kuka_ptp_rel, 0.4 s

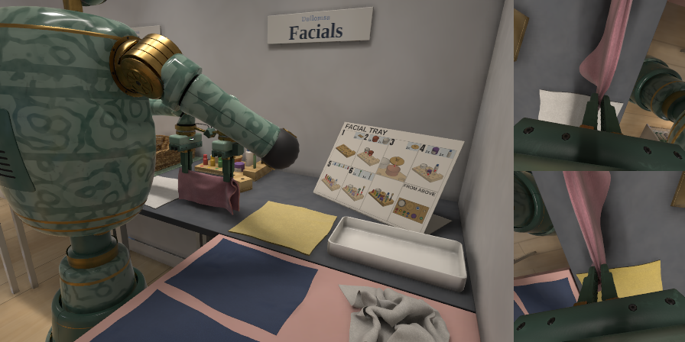R joints 39 49 -50 128 112 -135 24, 332 -225 129, -6 -1 -100, 100 0 -6, 8. L joints 72 4 -90 100 108 -114 43, 332 -53 129, -4 1 -100, -100 1 4, 7. Torso joints 375. Base. Camera -417 -748 448, 83 47 -31, 49 -87 1

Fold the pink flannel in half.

R: PTP_REL {A1 0.34, A2 -3.94, A3 1.40, A4 -8.90, A5 0.49, A6 -1.36, A7 -4.90}
R: GRIP(7.3)
L: PTP_REL {A1 -1.97, A2 -0.79, A3 2.12, A4 -9.08, A5 0.79, A6 0.80, A7 -8.74}
L: GRIP(7.5)
